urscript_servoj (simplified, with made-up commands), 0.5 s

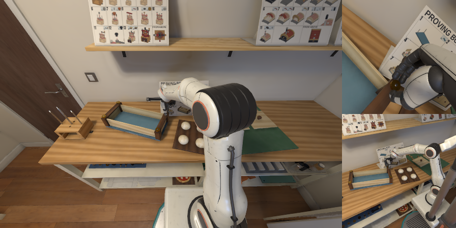R joints -20 19 103 -36 30 34, 681 197 1009, -1 -1 -100, 100 0 -1, 28, tips 21 42 177, 34 91 178, 9 91 178, -14 57 94, -31 55 85. Torso joints 544. Base. Head 0 44. Camera 24 157 1615, 72 0 -70, 0 -100 0
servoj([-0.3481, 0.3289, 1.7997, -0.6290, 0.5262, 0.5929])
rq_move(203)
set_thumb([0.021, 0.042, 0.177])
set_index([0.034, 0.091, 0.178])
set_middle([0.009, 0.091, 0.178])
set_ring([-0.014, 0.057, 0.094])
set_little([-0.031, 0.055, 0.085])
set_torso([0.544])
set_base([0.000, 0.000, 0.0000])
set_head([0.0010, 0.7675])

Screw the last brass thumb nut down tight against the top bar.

servoj([-0.3318, 0.3269, 1.8118, -0.5601, 0.4776, 0.5132])
rq_move(246)
set_thumb([0.023, 0.069, 0.169])
set_index([0.032, 0.075, 0.175])
set_middle([0.008, 0.077, 0.173])
set_ring([-0.014, 0.057, 0.090])
set_little([-0.030, 0.056, 0.081])
set_base([0.000, 0.000, -0.0003])
